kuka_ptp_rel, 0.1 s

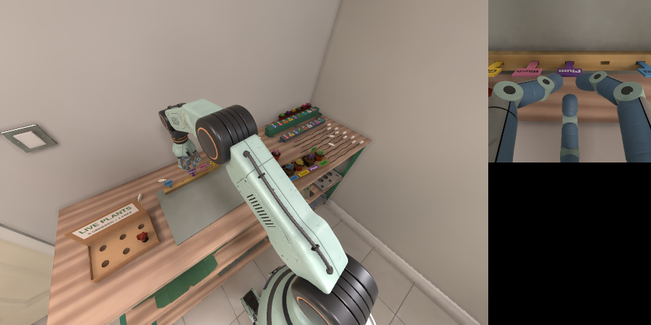R joints -8 45 62 -1 66 -54, 620 91 969, 0 0 -100, 46 89 0, 17, tips 0 -17 147, 15 8 146, -14 9 147. Torso joints 283. Base. Head -33 46. Camera 39 166 1535, 58 -38 -72, -55 -84 0

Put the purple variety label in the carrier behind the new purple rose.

PTP_REL {A1 0.07, A2 0.73, A3 0.22, A4 0.00, A5 -0.96, A6 -0.05}
GRIP(23.5)
